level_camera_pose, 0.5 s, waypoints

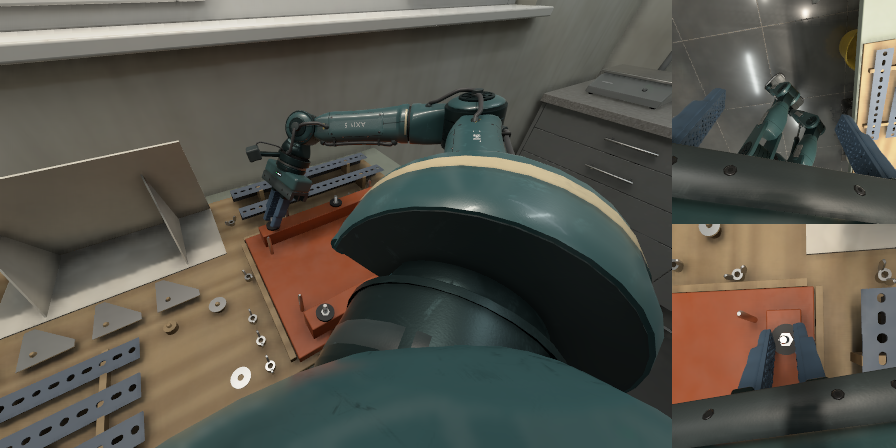R -144 395 442, -39 86 -34, -65 0 76, 20. L -399 192 -275, -1 100 1, -15 -1 99, 110. Base. Head -60 43. Camera 481, 0 68 73, 100 0 0
R464599361461586466435500576020 L400548181499600501485499599110 B500500500 E500500

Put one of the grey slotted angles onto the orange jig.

R464586363461585466435501576049 E501500
